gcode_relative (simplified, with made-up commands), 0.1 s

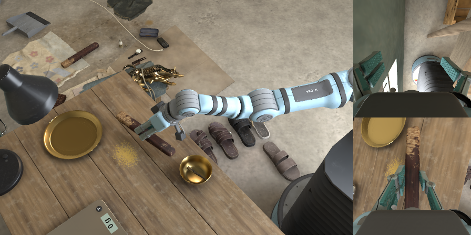R 569 -576 834, 34 -48 -81, -94 -23 -26, 32. L 549 268 766, 0 4 -100, 9 -100 -4, 120. Camera 898 -8 1796, -37 -46 -81, -78 62 0

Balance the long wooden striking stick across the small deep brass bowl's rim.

T1 G91 G1 X-2.5 Y7.6 Z5.0 A0.5 B0.2 C1.5 S11.7
